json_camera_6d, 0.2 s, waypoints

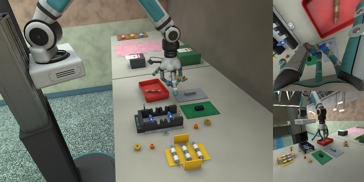R 172 -38 895, 9 85 53, 93 -26 26, 17, tips 0 -7 145, 113 -36 129, 12 18 148, -11 19 148, -113 -37 129. Base. Camera 555, -9 -85 -52
{"arm": {"position": [0.172, -0.038, 0.895], "rotation": [-0.354, -0.467, 0.810, 0.931, -0.258, 0.258], "gripper": 0.017, "thumb": [0.000, -0.007, 0.145], "index": [0.113, -0.036, 0.129], "middle": [0.012, 0.018, 0.148], "ring": [-0.011, 0.019, 0.148], "little": [-0.113, -0.037, 0.129]}, "base": [0.000, 0.000, 0.000]}

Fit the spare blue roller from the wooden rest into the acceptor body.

{"arm": {"position": [0.152, -0.015, 0.850], "rotation": [-0.289, -0.483, 0.827, 0.953, -0.225, 0.201], "gripper": 0.002, "thumb": [0.000, 0.000, 0.141], "index": [0.113, -0.036, 0.129], "middle": [0.011, 0.012, 0.146], "ring": [-0.011, 0.013, 0.146], "little": [-0.113, -0.037, 0.129]}, "base": [0.000, 0.000, 0.000]}
